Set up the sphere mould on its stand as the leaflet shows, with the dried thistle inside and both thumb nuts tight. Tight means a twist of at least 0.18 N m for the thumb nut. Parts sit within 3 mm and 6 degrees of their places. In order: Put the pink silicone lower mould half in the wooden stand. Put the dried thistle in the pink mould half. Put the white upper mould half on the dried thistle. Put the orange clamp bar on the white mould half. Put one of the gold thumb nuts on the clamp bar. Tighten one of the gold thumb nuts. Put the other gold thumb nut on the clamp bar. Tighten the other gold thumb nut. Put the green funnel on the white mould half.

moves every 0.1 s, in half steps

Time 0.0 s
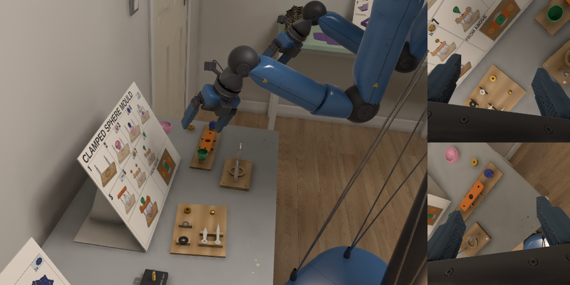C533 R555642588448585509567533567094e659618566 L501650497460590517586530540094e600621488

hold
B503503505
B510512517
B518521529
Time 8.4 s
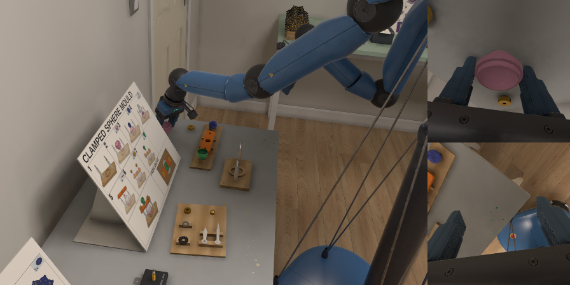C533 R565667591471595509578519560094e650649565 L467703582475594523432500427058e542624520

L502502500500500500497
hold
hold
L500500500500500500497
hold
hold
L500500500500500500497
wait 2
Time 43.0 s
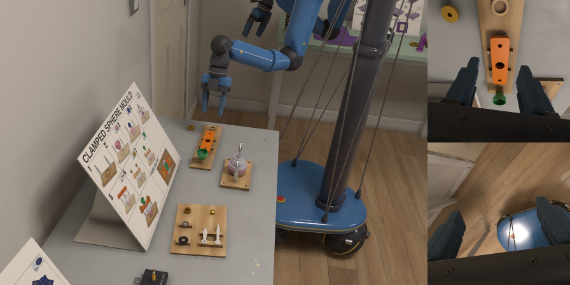C533 R556667744470595505570519569094e643649729 L510684574493595470596498471051e582649631

L489544420490466508500
L493546447493480505500
L495540474497490503500
L498524491
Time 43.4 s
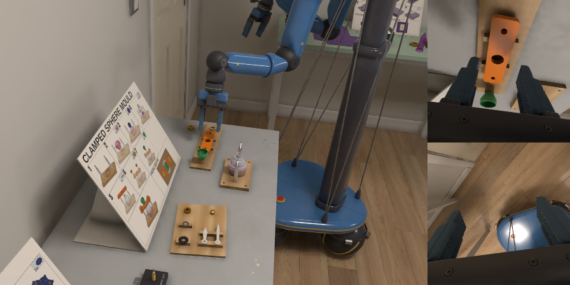C533 R556667744470595505570519569094e643649729 L509693564494594466599500484051e579648627

hold
hold
hold
hold
L497516493498502500496
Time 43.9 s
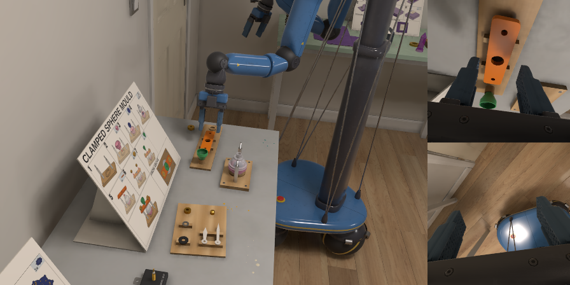C533 R556667744470595505570519569094e643649729 L509693564494594466599501484051e579648627

L494530489
L495532487
L497528487500500500500
L498526489
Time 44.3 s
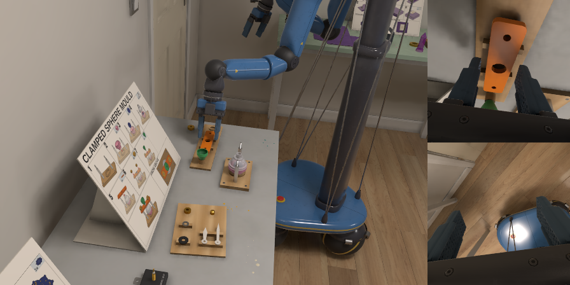C533 R556667744470595505570519569094e643649729 L508700561494593465599500484047e578647626

L499522494
L501512496
hold
L500500500500500500497
L500500500500500500496
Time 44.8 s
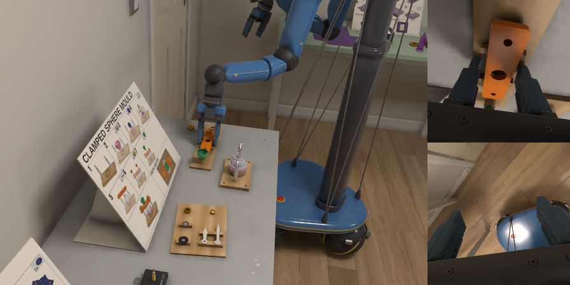C533 R556667744470595505570519569094e643649729 L508703560494594465599500484047e577647626

hold
hold
hold
L500498500500500500496
